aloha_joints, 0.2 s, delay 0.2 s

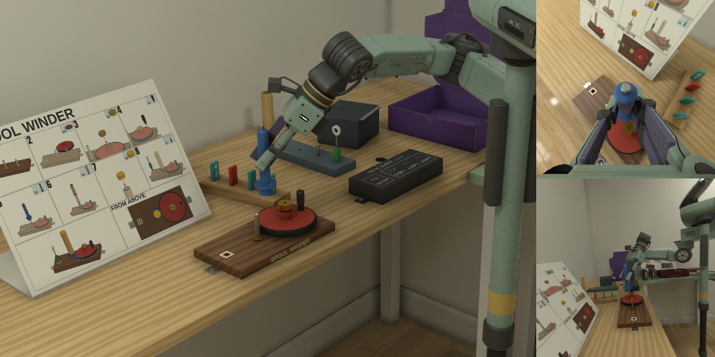R joints -2 93 -71 127 -108 78 51, 409 488 163, 12 63 -77, 98 -18 1, 19. Torso joints 615. Base. Camera -1115 682 796, 91 -12 -40, -15 -99 -5
[-0.040, 1.619, -1.247, 2.215, -1.877, 1.357, 0.891, 0.16, 0.615, 0.000, 0.000, 0.000]

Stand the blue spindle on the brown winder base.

[-0.137, 1.620, -1.284, 2.201, -1.910, 1.332, 0.911, 0.11, 0.615, 0.000, 0.000, 0.000]
